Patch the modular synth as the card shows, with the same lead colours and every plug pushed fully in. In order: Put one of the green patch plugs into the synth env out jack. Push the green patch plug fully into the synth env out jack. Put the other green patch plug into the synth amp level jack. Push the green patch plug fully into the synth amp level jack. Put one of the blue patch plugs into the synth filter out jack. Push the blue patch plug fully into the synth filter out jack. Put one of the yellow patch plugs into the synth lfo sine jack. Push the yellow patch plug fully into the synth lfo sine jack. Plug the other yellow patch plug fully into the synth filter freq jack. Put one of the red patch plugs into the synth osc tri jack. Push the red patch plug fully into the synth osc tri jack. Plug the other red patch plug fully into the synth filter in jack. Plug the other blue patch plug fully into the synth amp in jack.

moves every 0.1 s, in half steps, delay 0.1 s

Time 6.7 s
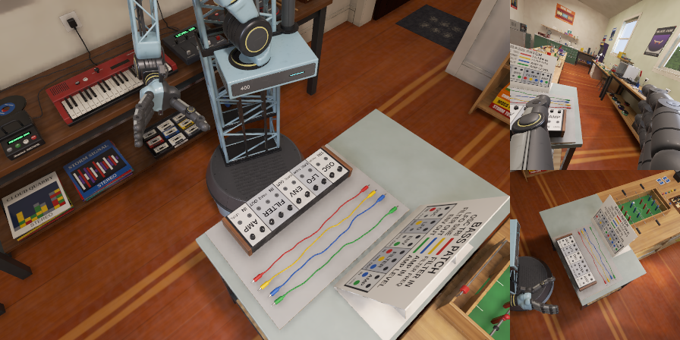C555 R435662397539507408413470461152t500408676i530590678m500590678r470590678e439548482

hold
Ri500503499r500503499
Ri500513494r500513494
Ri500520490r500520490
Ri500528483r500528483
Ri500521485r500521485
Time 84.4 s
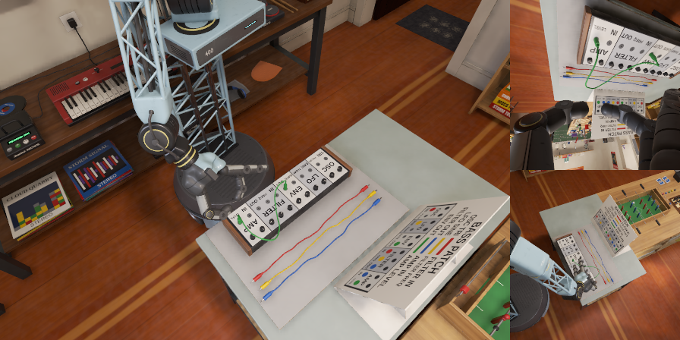C555 R479691351553580472563485576019t500478658i530620661m500520660r470625657e446534425

R525496464514538502500i500504496
R526494462512538502500
R525496464510538501500i500503497
R524498463508538500500
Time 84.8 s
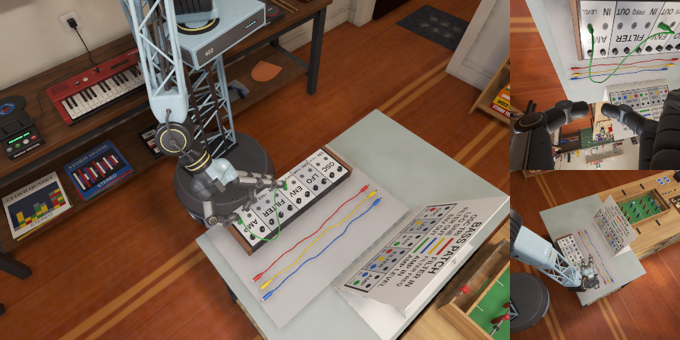C555 R484690343545583467581479555019t500478658i530621660m500520660r470625657e453534426

R524500463506538500500
R523500465504540499500i500504496
R522500467500540500500
R519504470498536501500e545506503
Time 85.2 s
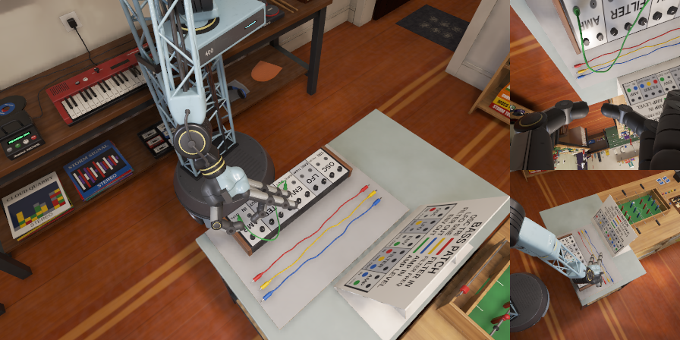C555 R488690335535584459592476530019t500478658i530622659m500520660r470625657e459535426

R516508475495530503500i500503497e569510508
R515510477494528505500e584514513
R515510477492528506500i500503497e595520516
R513512479492530506500e606524517
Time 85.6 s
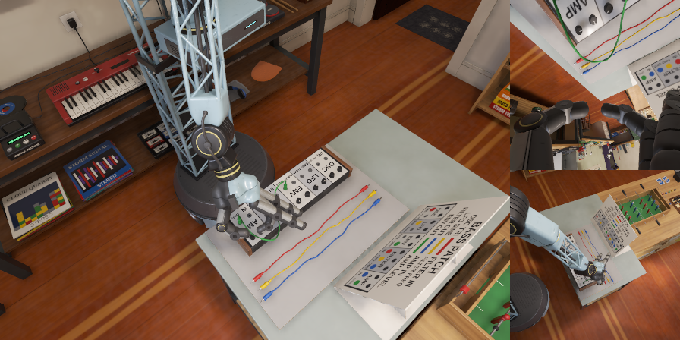C555 R491692330524584451597478509019t500478658i530621660m500520660r470625657e473538428

R513516477492530506500e615532520
R514518475491532510500i500503497e622542524
R516522475490534512500e627554528
R516526474492536512500e635564532
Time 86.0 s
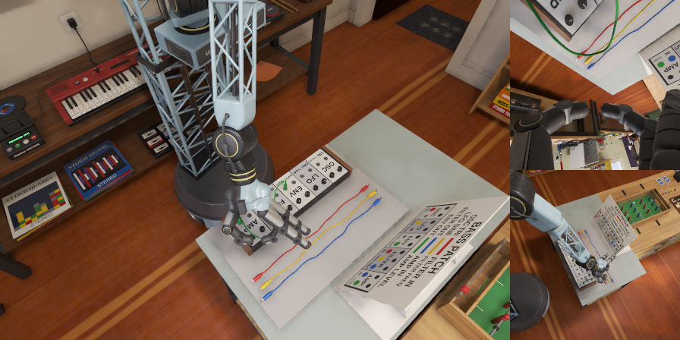C555 R494695325509582443598482489019t500478658i530620661m500520660r470625657e495545431

R517528472492538514500i500503497e640580535
R517532472493538517500
R518536474494538515500i500503497
R518540474495538515500i500503497
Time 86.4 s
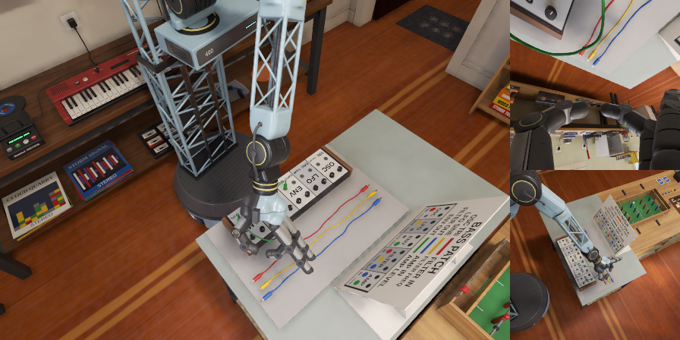C555 R496701320487580441593489464019t500478658i530619662m500520660r470625657e518561436

R516546474496538513500i500506494
R518552474498538512500
R516564474499538510500i500507494
R516580474498534506500
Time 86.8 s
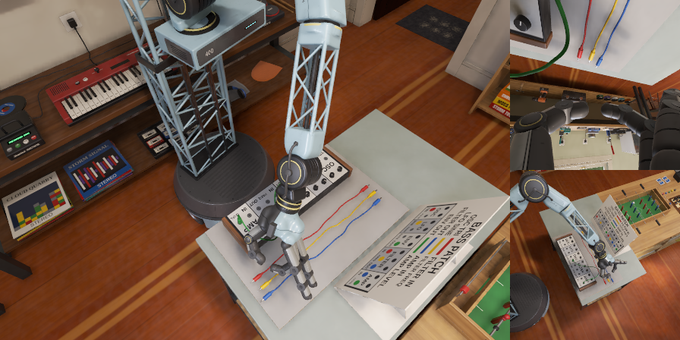C555 R500711315465577447580495440018t500478658i530619662m500520660r470625657e532583436

R515590479499528502500i500503497
R508582486500520500500i500503497
R505566491498512499500i500503497
R502552492498506499500
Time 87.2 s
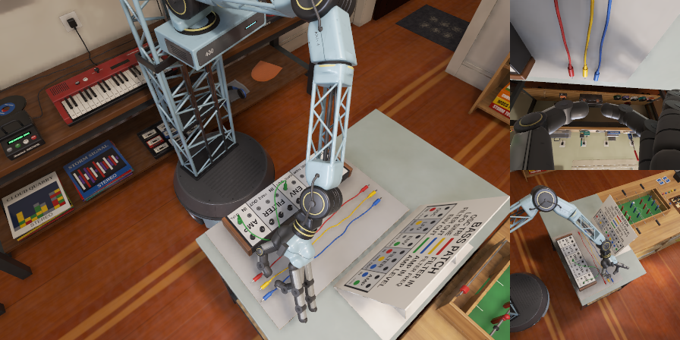C555 R502728311454577455567497426018t500478658i530621661m500520660r470625657e535603431

R502538494500504500500
R501524496i500505496
R501514498
Ri500502498
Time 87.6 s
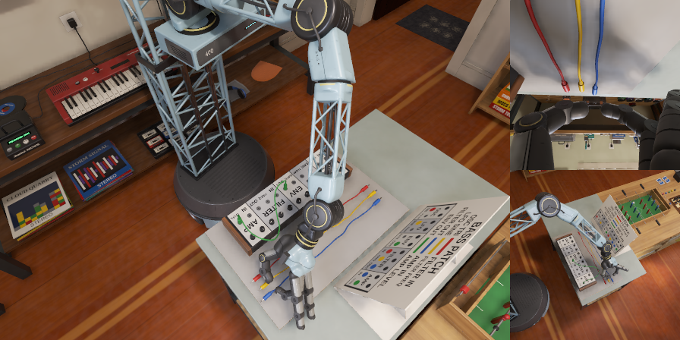C555 R502735310453577456565496424018t500478658i530624658m500520660r470625657e535608429

hold
hold
hold
R514510510
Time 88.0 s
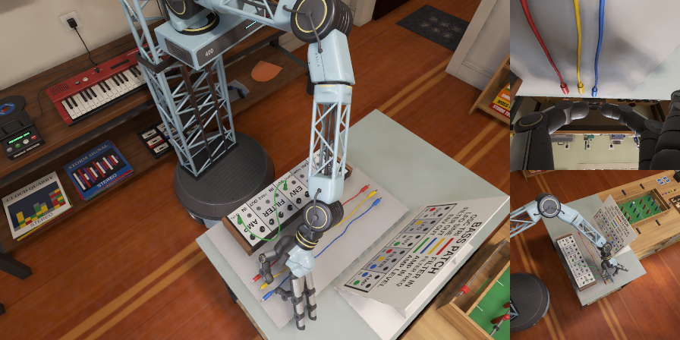C555 R502735310453577456565496424018t500478658i530625657m500520660r470625657e535608429

R526520516
R530526519500498500500
R521526513
R510528507
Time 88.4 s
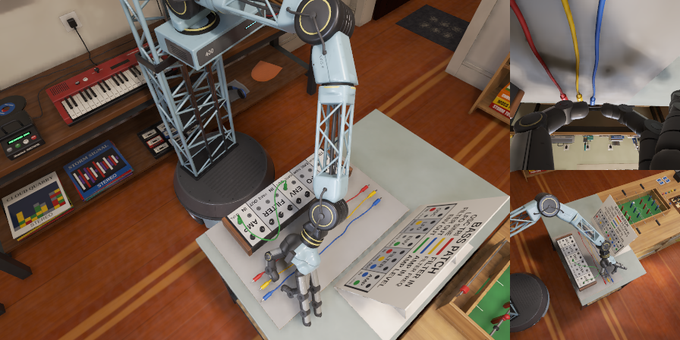C555 R507740313454577455566496425018t500478658i530625657m500520660r470625657e537612432

R505528504
R502522501
R501514498
R493508494
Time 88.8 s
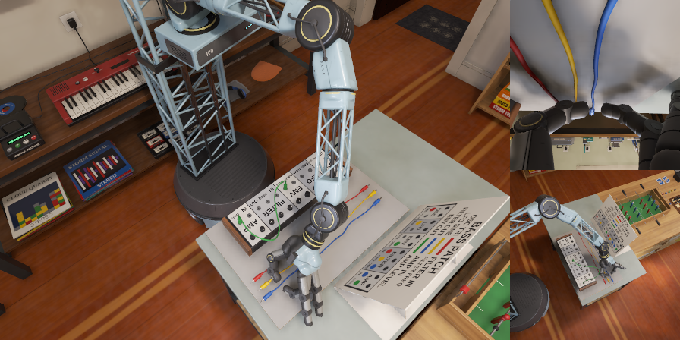C555 R508744313454577455566496425018t500478658i530625657m500520660r470625657e538616431

R486504492
R483502489
R481502486
R483502487
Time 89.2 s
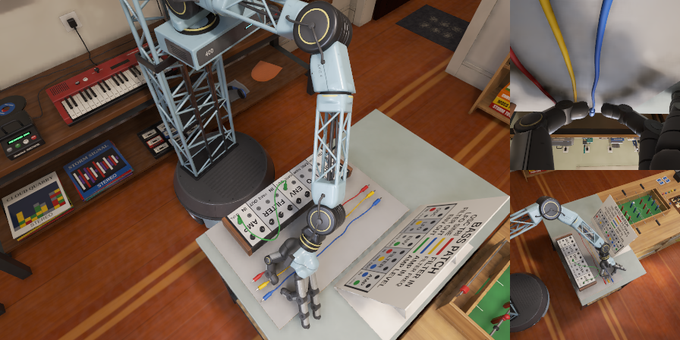C555 R506745311454577455566496425018t500478658i530625656m500520660r470625657e536616429

R483502487
R483502487
R484502485t500500501
R485500487i500499501
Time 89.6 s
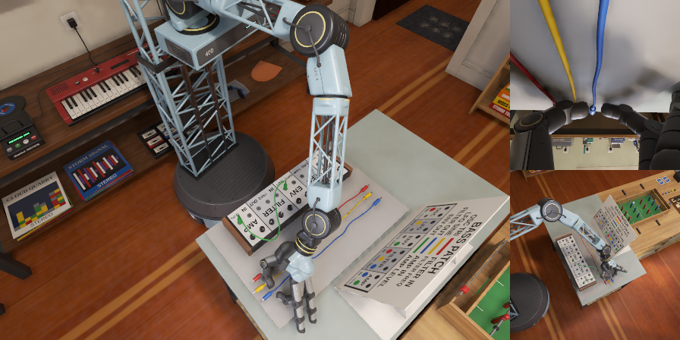C555 R502745309454577455566496425018t500478657i530625656m500520660r470625657e534617427

R487502488
hold
R497504497i500498501
hold
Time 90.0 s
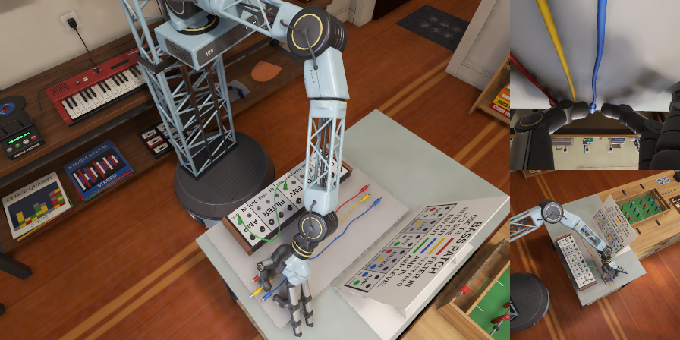C555 R501745307454577455566496425018t500479658i530625656m500520660r470625657e533617425

hold
R498502499t500502501i500500501m500497500
R497500497t500504501m500495500
R497502497t500504500m500495500
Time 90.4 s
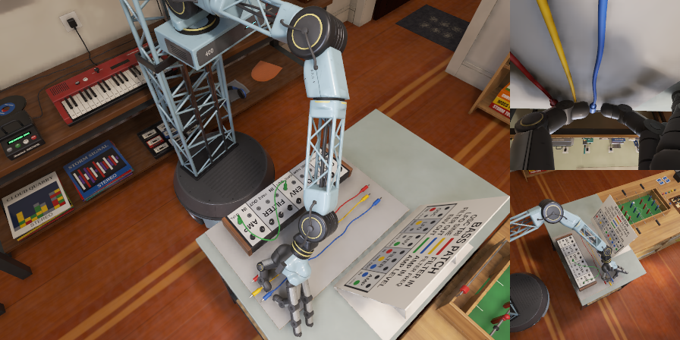C555 R500745307454577456566496425014t500480658i530626656m500517660r470625657e533617425

R499504498t500504500i500499501m500495500
Rt500504500m500495500
Rm500495500
Rt500504500m500495500
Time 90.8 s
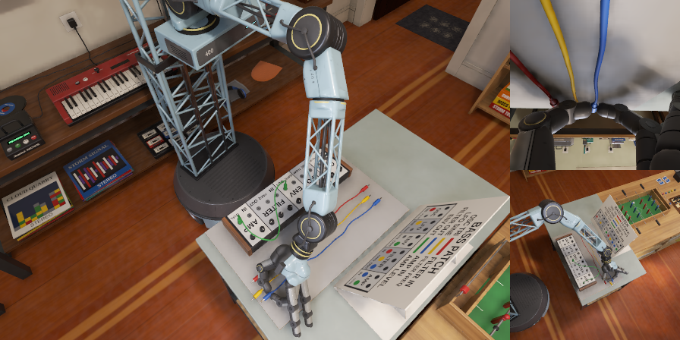C555 R500745307454577455566496425006t500483658i530626656m500512661r470625657e532617425

Rt500503498i500497503m500494497r500499501
Rt500503498i500496504r500497502
Rt500504498m500494496r500497503
R500498500r500497502
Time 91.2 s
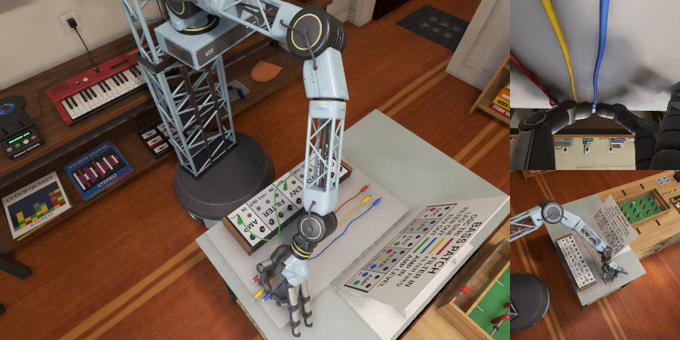C555 R500745307454577455566496425004t500483658i530625657m500511660r470622659e532617425

R500492500t500505498i500496504m500493496r500495504
R500484500
R502478501t500505497i500496503m500491495r500495504
R502470501t500506497i500497502r500494504
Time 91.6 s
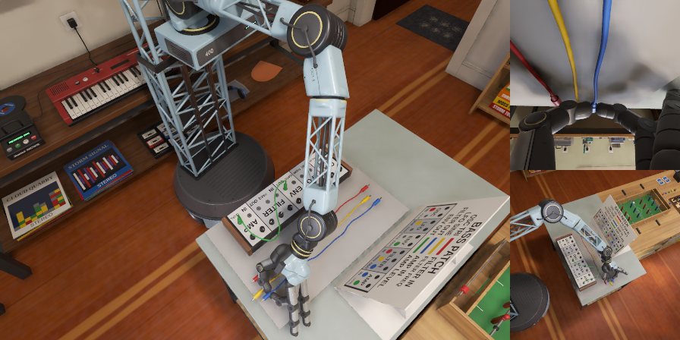C555 R500742307454577455566496425004t500484658i530618662m500511660r470617663e533615426

R502466499i500497502m500490495r500493505
R500466500t500507496i500499501m500489494r500492505
R500474500500500500500i500499500m500488493r500492505
R500480500t500508496i500499500m500487493r500492505
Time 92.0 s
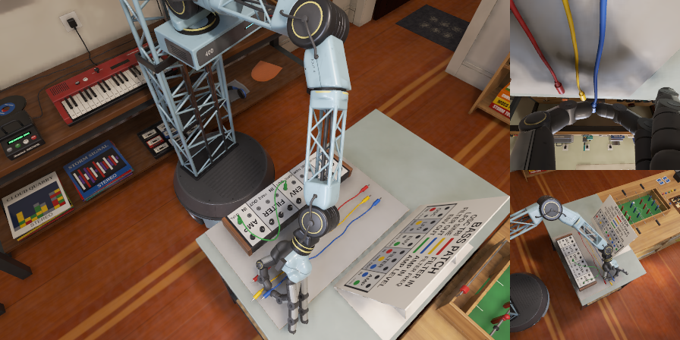C555 R500736307454577455566496425004t500484658i530612667m500511661r470608669e533609427

R500486500m500487492r500492505
Rt500509495i500493505m500486492r500492504
Ri500492505
Ri500492505r500495502
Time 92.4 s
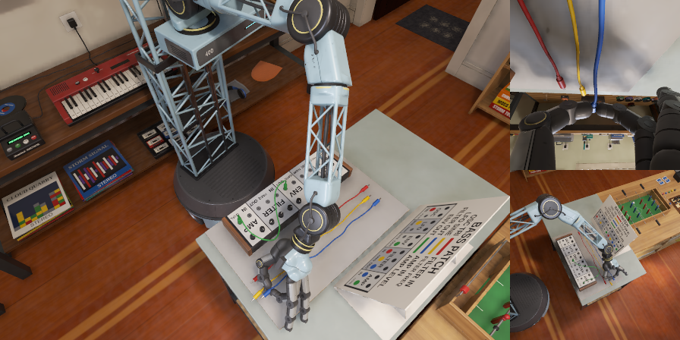C555 R500734307454577455566496425004t500484658i530606671m500511661r470598674e533608427

hold
R500492500i500497502r500497501
R501460502504494507500
R503424505508486515500
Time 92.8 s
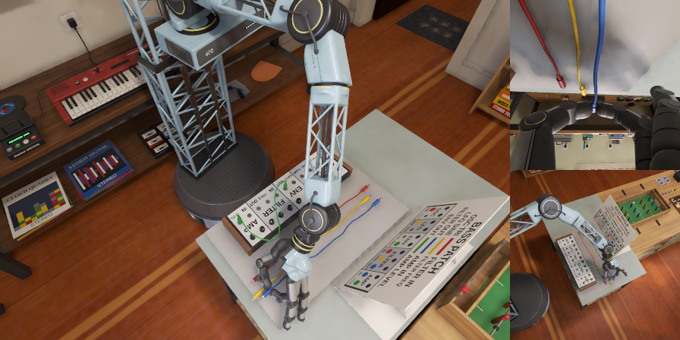C555 R500732307453576455567498426004t500484658i530601674m500511661r470595676e533606428

R506396508511482520500t500510494m500484490
R507388511513480520500t500512493i500501499m500481488
R509386511514478523500t500513493m500480487
R511386514514478523500t500514492m500479486r500501500
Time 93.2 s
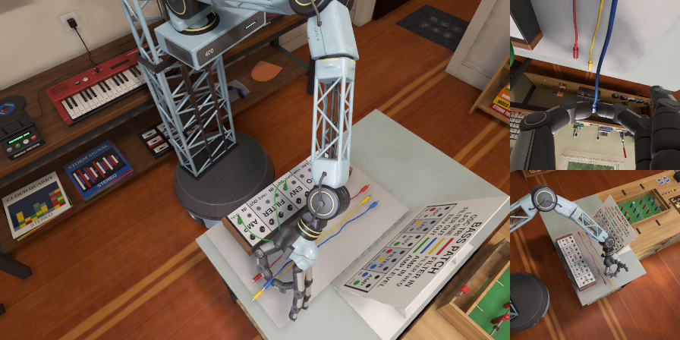C555 R502710309449573454577514437004t500484658i530601674m500511661r470594676e533590433

R510388516514478523500i500499500m500478485r500503499
R512386516515478521500t500514491i500499500m500477484r500504499
R512388516517476520500m500476484r500503499
R516388517517476520500t500515490i500499500r500502499
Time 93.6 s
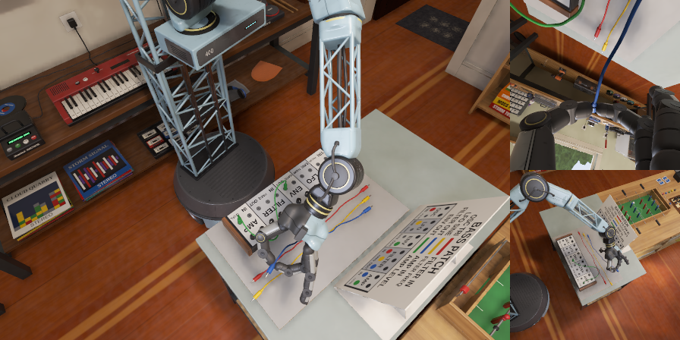C555 R504687312447570453583531453004t500484658i530600674m500511661r470599675e531574440

R519390520519476520500m500475483
R522390523519476520500
R522390523519476520500t500516490i500499500m500474482
R520390525519474520500t500517489i500499501m500473481r500499500
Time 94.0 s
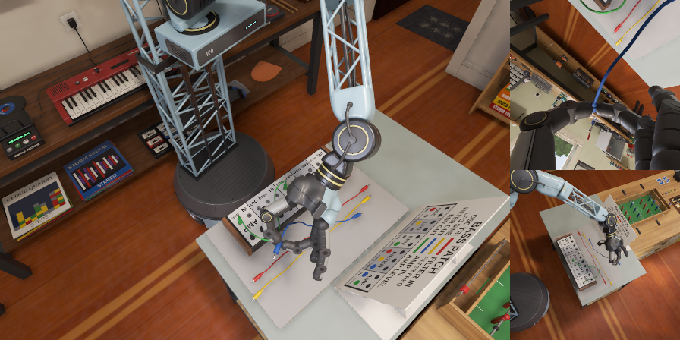C555 R508664317445569452584548474004t500484658i530599674m500511661r470599674e526558447

R520394525519474520500
R519396527519474520500i500498501m500472479r500498501
R520402525520474523500
R516408524520474523500t500518488i500497501m500471478r500498501e476454530
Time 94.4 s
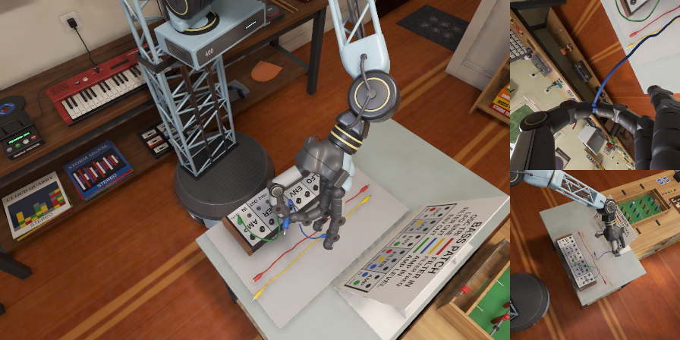C555 R512642322445568451578562497004t500484659i530597675m500511661r470597675e519545455

R510414524521476521500
R505416526521476521500
R501416532521476521500r500498501
R497416537520474523500
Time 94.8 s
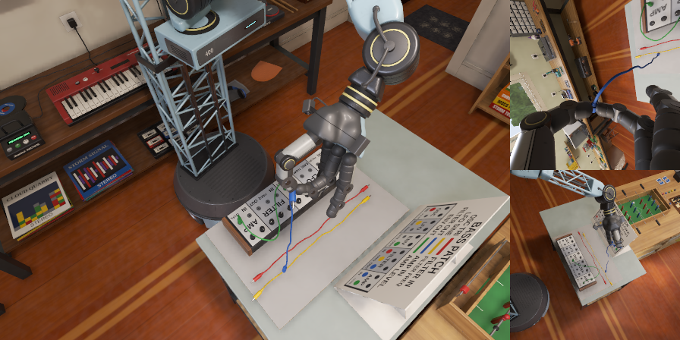C555 R513625328444567451567572520004t500484659i530596676m500511661r470596675e512535461

R494418542520474523500
R488420547521474521500
R481428549521476521500
R477436549521476521500
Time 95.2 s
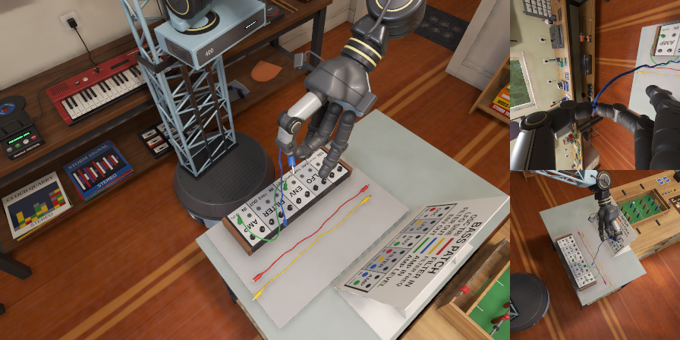C555 R511609337443565450550576543004t500484659i530596676m500511661r470595676e503524469

R476448551523476521500
R474460553523476521500
R464476556523476521500
R456490562521476521500
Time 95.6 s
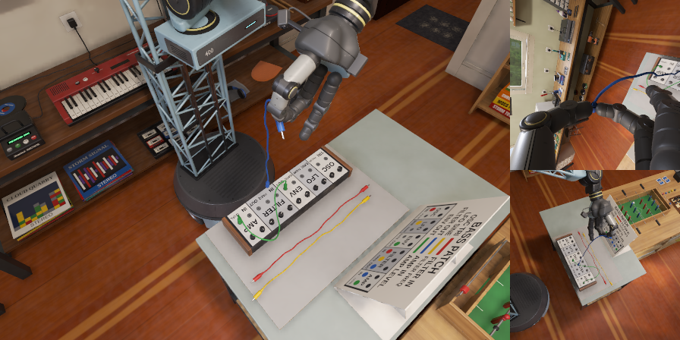C555 R505600348442564450529573562004t500484659i530596676m500511661r470595676e493516478

R447500574521476519500
R437508584523478515500
R432512588523480513500
R427516589521482513500
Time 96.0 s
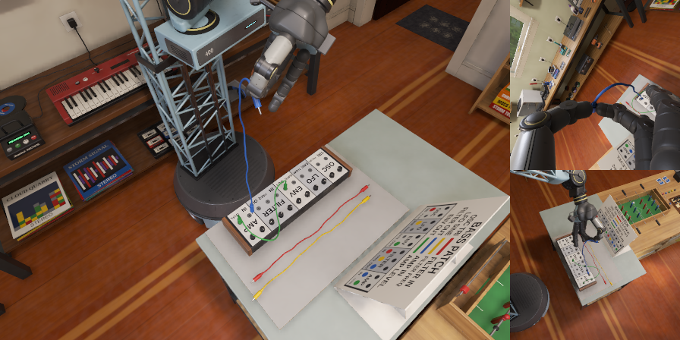C555 R493601364443565450509565575004t500484659i530596676m500511661r470595676e477508488

R429518590521482513500
R429520590521482513500
R430524588519482512500
R431528586519482512500
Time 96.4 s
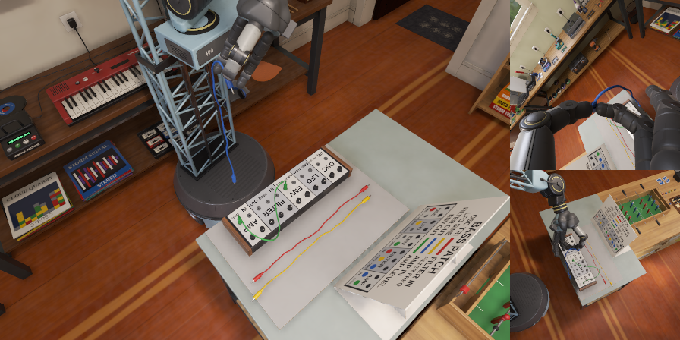C555 R479606382444567451492555583004t500484659i530596676m500511661r470595676e459502498

R433534584523480513500
R440540576525478514500
R459548554525476516500
R481556530522474517500
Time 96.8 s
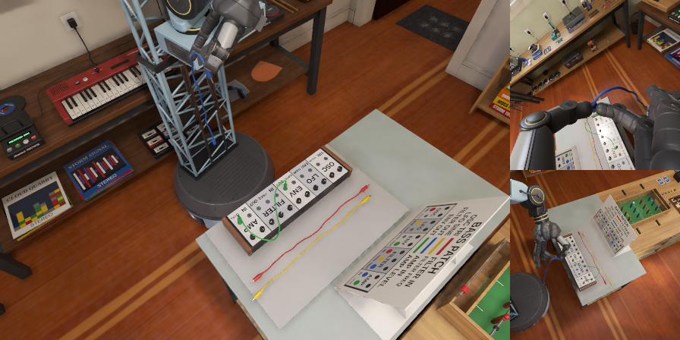C555 R467614397446569452473540588004t500484659i530596676m500511661r470595676e446500504

R499572510521472519500
R506584502520472518500
R509596498518470518500
R511604499516470515500
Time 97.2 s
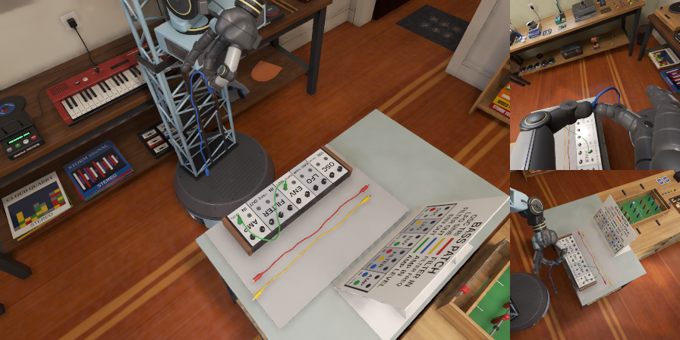C555 R468630398446568450451522584004t500484659i530596676m500511661r470595676e457502499

R511610497514468515500e602524459
R512612495512468514500
R514612496511470514500e608540445
R517610493507470511500e593544426
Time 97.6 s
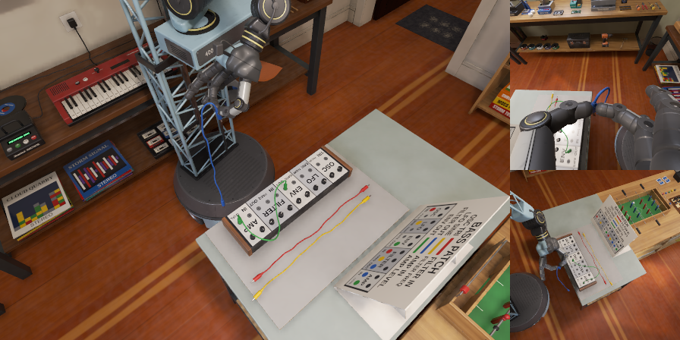C555 R471653397450567445432508573004t500484659i530595676m500511661r470595676e479508489

R525604480503470509500e580550413
R534596469502468509500e581558418
R547586456500468508500e586566430
R556578446498466508500e585570438
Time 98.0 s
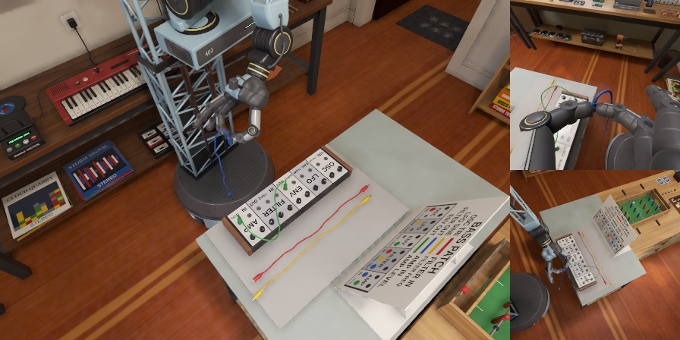C555 R477674391457564436418501557004t500484659i530595676m500511661r470595676e497520472

R560574439496470507500
R558576438496474507500
R548584445496480505500
R537594455498488501500
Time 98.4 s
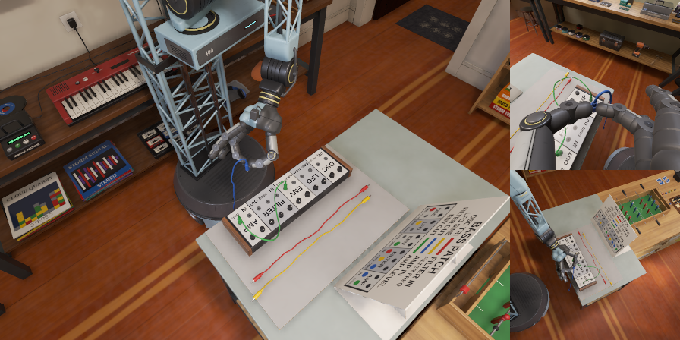C555 R488690379466561428409497541004t500484659i530595676m500511661r470595676e514537460

R522600463
R513600470
R505588483
R505574491e525570457
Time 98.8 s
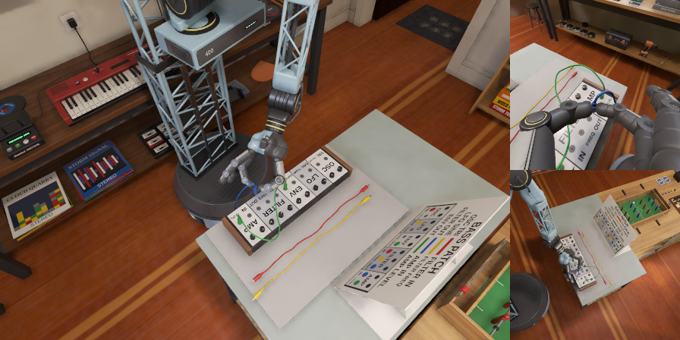C555 R492710373467561428408497539004t500484659i530595676m500511661r470595676e524556448

R503556497e516554467
R501544498t500517489i500498501m500472480
R500528500t500515490m500475482r500499501
R500520500t500512492i500495502m500479486r500496502
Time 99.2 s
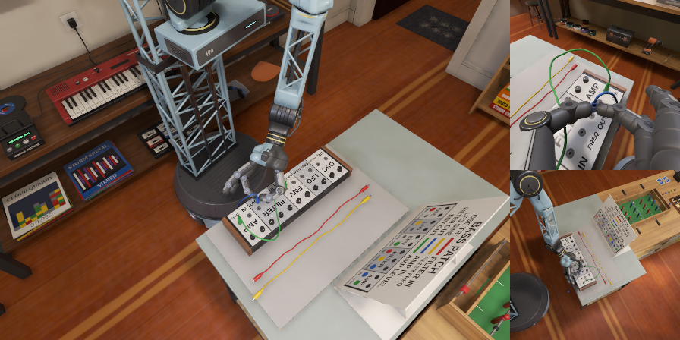C555 R492720373467560427408498539004t500484659i530594676m500511661r470595676e527565442

R500510500t500509495m500485490
Ri500499501r500498500
Ri500501500r500501499
hold
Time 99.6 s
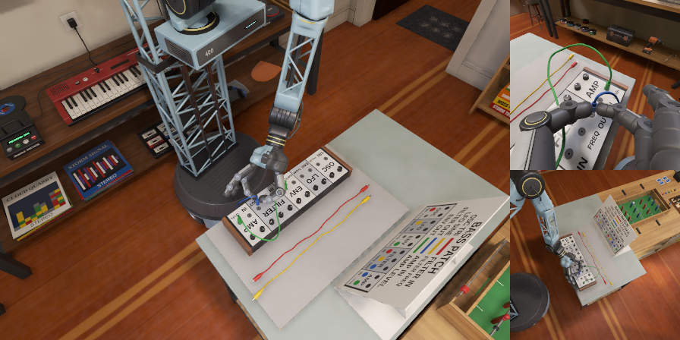C555 R492721373468561427408498539004t500484659i530592677m500511661r470591677e528566442

Ri500502499r500503499
hold
hold
hold
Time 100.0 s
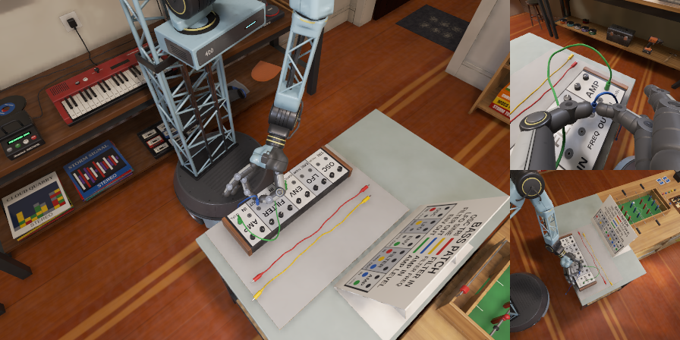C555 R492721373468561427408498539004t500484659i530594677m500511661r470594676e528566442

hold
hold
hold
hold
